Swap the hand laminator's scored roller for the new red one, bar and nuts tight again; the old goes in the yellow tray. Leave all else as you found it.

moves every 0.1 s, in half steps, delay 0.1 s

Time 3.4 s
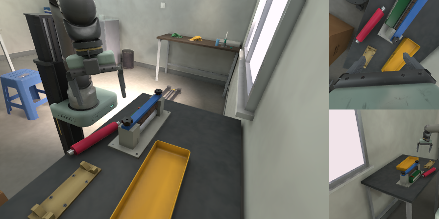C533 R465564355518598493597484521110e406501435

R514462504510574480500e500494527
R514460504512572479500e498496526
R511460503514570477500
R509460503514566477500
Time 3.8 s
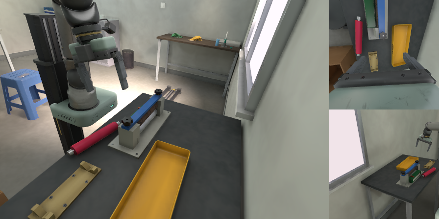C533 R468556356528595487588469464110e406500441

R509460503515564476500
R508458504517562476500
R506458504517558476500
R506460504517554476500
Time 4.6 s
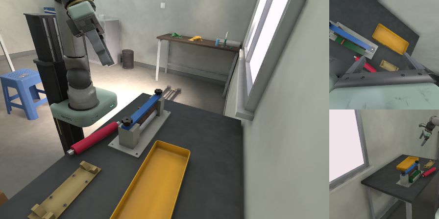C533 R470537357548585478510470405110e402498451

R499468503519538479500
R499466503520538477500
R496472501517532480500
R498478501516528484500
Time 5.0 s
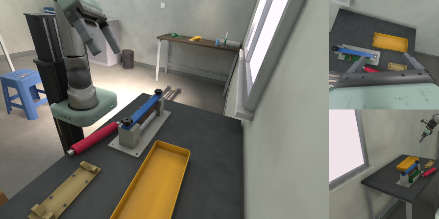C533 R470530358555580475480484403110e400498453

R498478501514524485500
R499480503513518488500
R498486501510516491500
R498490501508512491500
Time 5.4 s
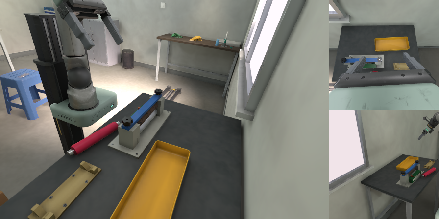C533 R469526358558577474464496407110e399498454

R498490501506508492500e490500501
R499494498503506497500
R500498500502504499500
R500500500
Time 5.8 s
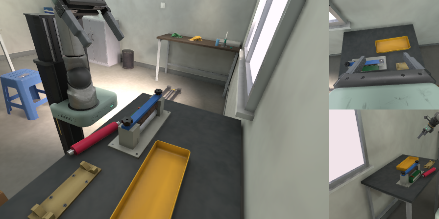C533 R469525358560576473459500409110e397498454

hold
hold
R500500500500498500460
hold
hold
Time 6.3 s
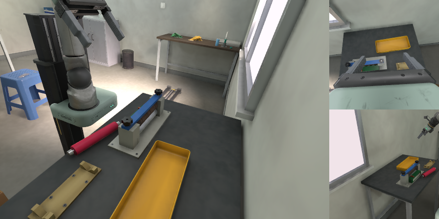C533 R469525358560576474460500409089e398498454

hold
hold
hold
R505526503501494508500
R510554505502486520496
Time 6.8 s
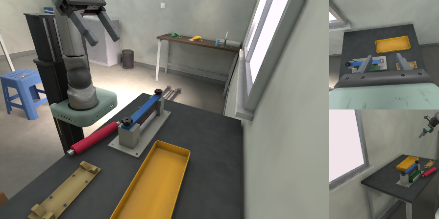C533 R469525358559576474460500408070e398498454

R516570505502480527500
R515572508502478527496
R515574508503478528500
R515574508503478528500
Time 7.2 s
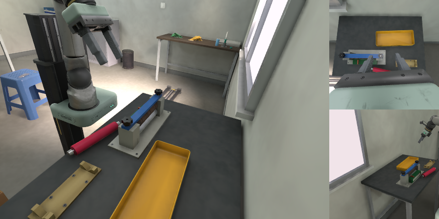C533 R472539359549586482473496404064e402498450

R514574506505480528500
R514574506505480528495
R514574506503478528500
R514572506503478528500
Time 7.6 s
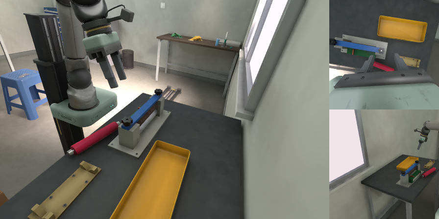C533 R475555361531595492490495401059e410500442

R514572506503478528500
R514572506503478528497
R510564505502480527500
R509554503503484522500
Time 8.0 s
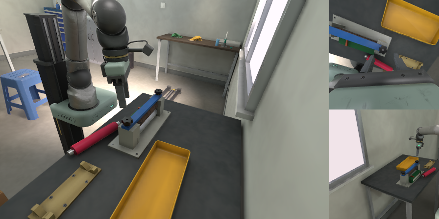C533 R478571362510599498508497400056e419503435

R505530503502492512500
hold
hold
hold
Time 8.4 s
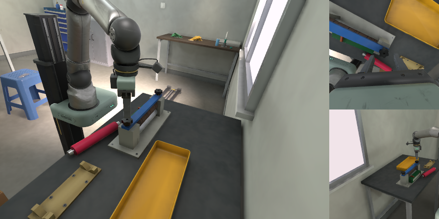C533 R480578363500600500515500401056e424505432

R500500500
hold
hold
R500526500500502500494
R497550499500504500493
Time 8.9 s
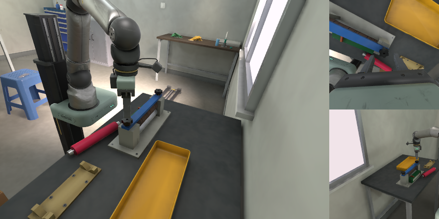C533 R480581363500600500515500401050e424505432

R497554499
R498544501
R500526500
R500508500
